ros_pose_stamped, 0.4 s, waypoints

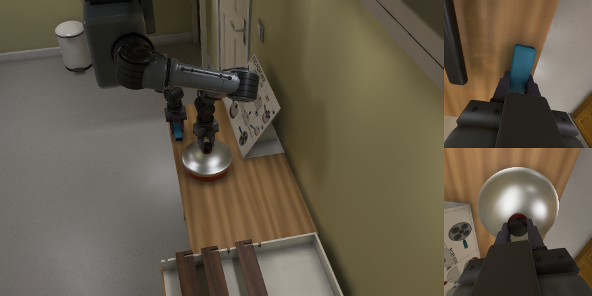R 272 -43 126, 0 0 -100, -95 -30 0, 37. L 174 198 21, 0 0 -100, -100 1 0, 34. Base. Camera 65 -1381 1428, 14 70 -70, 98 -21 -1
right_pose: {position: {x: 0.2724, y: -0.0429, z: 0.1258}, orientation: {x: -0.807, y: 0.590, z: -0.002, w: 0.001}}
right_gripper: {position: 0.0367}
left_pose: {position: {x: 0.1741, y: 0.1984, z: 0.0211}, orientation: {x: 0.704, y: -0.710, z: -0.001, w: 0.000}}
left_gripper: {position: 0.0340}
base: {forward: 0.0000, left: 0.0000, turn_left: 0.000}

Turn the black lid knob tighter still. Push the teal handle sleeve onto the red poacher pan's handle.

right_pose: {position: {x: 0.2722, y: -0.0425, z: 0.1261}, orientation: {x: -0.805, y: 0.593, z: -0.002, w: 0.001}}
right_gripper: {position: 0.0273}
left_pose: {position: {x: 0.1893, y: 0.2573, z: 0.0410}, orientation: {x: 0.704, y: -0.711, z: 0.000, w: 0.001}}
left_gripper: {position: 0.0000}
base: {forward: 0.0005, left: 0.0004, turn_left: 0.000}
